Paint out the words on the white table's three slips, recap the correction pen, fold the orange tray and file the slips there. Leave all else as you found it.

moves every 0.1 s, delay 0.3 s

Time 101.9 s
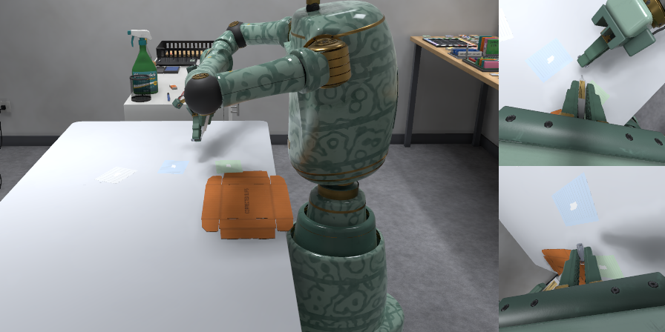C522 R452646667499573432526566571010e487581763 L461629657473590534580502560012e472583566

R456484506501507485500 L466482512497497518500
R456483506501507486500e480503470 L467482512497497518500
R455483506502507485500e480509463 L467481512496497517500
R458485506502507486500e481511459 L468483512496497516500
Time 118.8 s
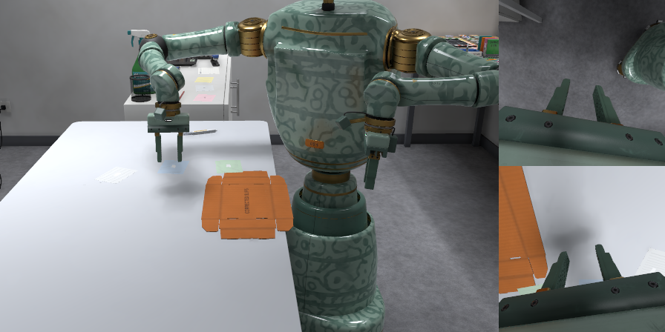C522 R446645611500599485402497482047e425582687 L567637551487598489521514597039e646581564

R520499495501483501505 L487503501493515506500
R520499496501482501500 L488503502493515506500
R519499496501482501500 L488502502493516506503
R519500496502483501500 L488502502494516506500
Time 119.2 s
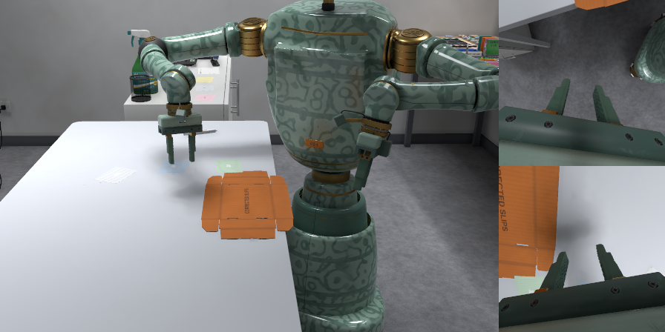C522 R453644609501599488409496459047e425583683 L562638551476596484539524589039e647583564

R520500496502483501505 L487502502494515506500
R520499495501483501500 L487503502493515506500
R519499496501483501503 L488503502493515506504
R519499496501482501500 L488502502494516507500
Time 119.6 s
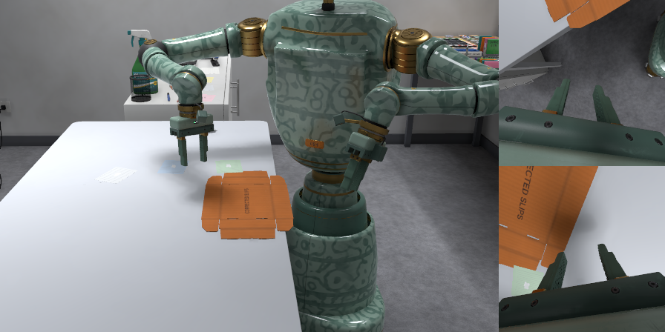C522 R462644607502600491423496436052e426584676 L556639552464592482556537574039e648586566

R520499495502482502500 L488502502494516506500
R520499495502483502500 L488503503493515506500
R519499496501483501505 L487503503493515506500
R519499496501483500500 L487503503493516506500
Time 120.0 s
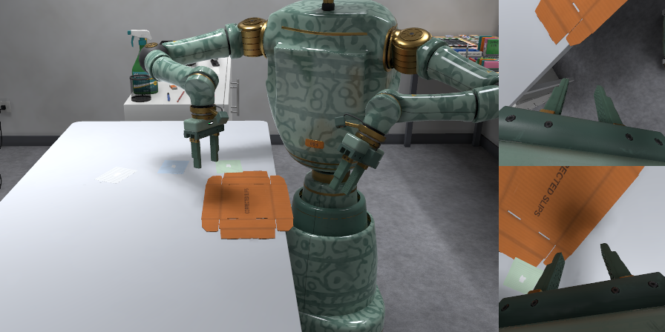C522 R470644605503600493443496418060e428585668 L550641553451586483567549556043e649588567

R519500496501482501503 L486503503494516506500
R519500496502482501500 L486505503494515506500
R520499496502483501500 L484507504493515506503
R520499496501483501500 L481511505493516506500
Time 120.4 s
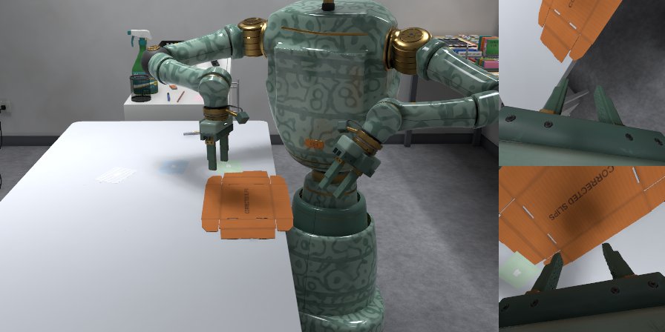C522 R480644602502600497470497405068e432586658 L544642554440579488573561530043e649592567

R518499496501484501500 L480513505494515506500
R510500497501490501500 L487508503496509504500
R504500499500497500503
R501499501
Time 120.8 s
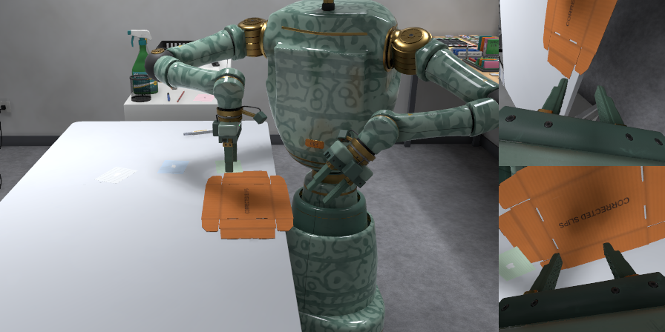C522 R488644600500600499496499400068e436587650 L536647556431572497572569507046e644596566

R500499501500500500500
L500500500
hold
hold
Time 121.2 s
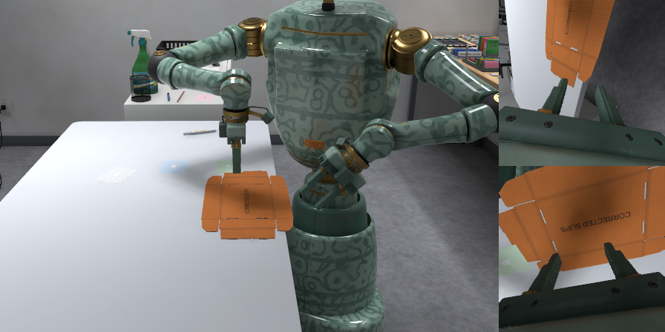C522 R490644600500600500502500400071e437587649 L534648556429570498570571501046e644597566

hold
R498521505500499500500
R495542509
R496544508500499500500
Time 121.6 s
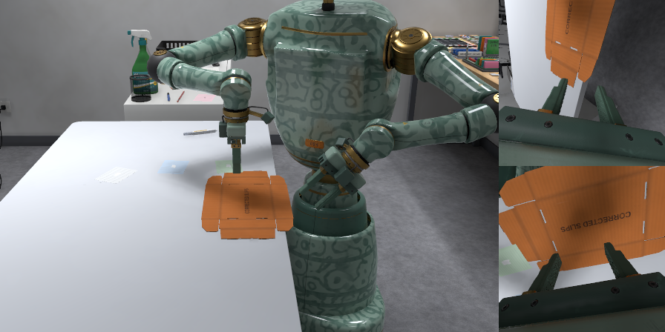C522 R490644600500600500502500400071e437587649 L534648556429571498570571501046e644597566

R498534505
R499523503
R499514501
R500507501
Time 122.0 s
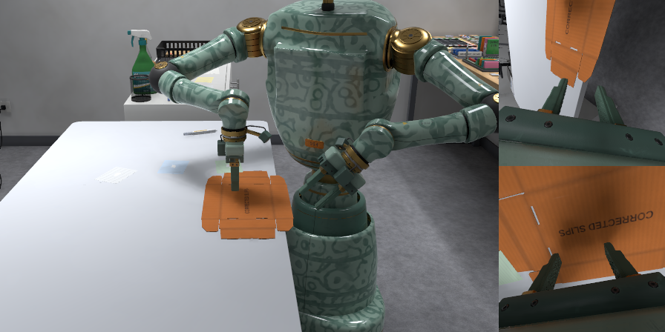C522 R489661602500600501504501400071e438598653 L534648556429571498571571501046e644597566

R501502501
hold
hold
R500502501
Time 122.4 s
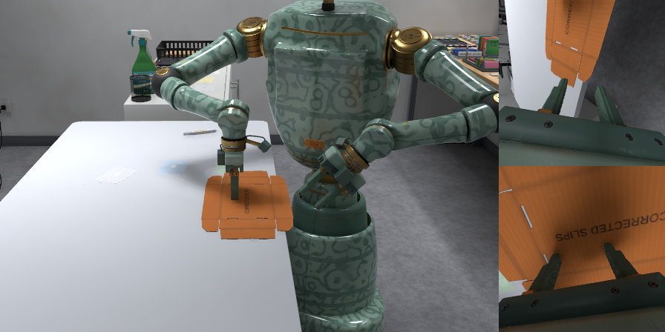C522 R489665602500600500503500400071e438600654 L534648556429571498570571501046e644597566

R500504501
R502505495
R505506483
R507506474
R507507471
R507507471
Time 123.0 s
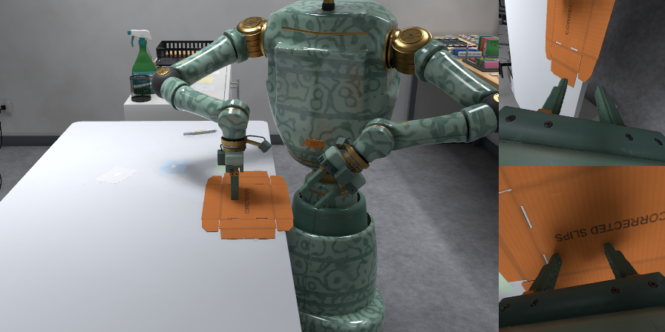C522 R489665601500600499503499400070e440601652 L534648556429570498570571501046e644597566

R507508472
R507508471
R507508472
R499501499500500500500
